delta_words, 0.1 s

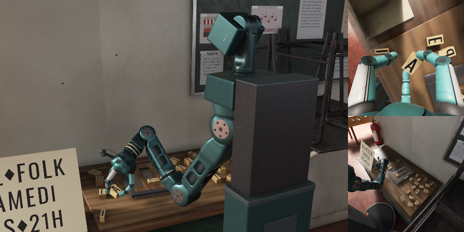R -229 674 1310, -40 91 -5, 46 25 85, 50, tips 0 -30 152, 30 17 153, -31 18 152. Base. Camera 765, 0 28 96, 100 -1 0

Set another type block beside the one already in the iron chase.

R left 1 up 5 away 22 tipaway 19 ccw 9 tipleft 10 close 15t500500500i495497499m505497499 B500500500
